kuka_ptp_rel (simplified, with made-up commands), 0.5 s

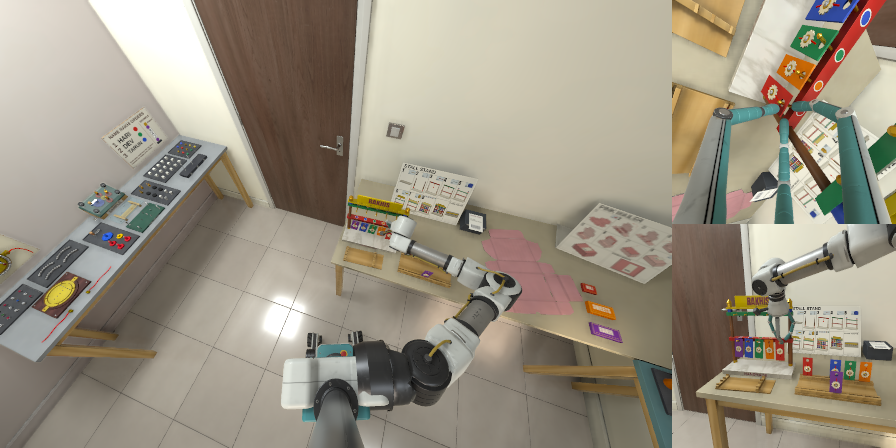R joints 66 60 -89 110 44 -67 78, 641 -335 158, 45 -12 -89, 85 -26 46, 21, tips 0 -15 200, 18 10 200, -13 8 199. Torso joints 465. Base. Camera 48 -12 1196, 53 -1 -85, -3 -100 -1

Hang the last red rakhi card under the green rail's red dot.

PTP_REL {A1 -2.61, A2 -0.77, A3 -0.82, A4 3.30, A5 -6.58, A6 -2.74, A7 6.05}
GRIP(17.9)
SET_index({index_x -4.5, index_y -1.5, index_z -0.2})
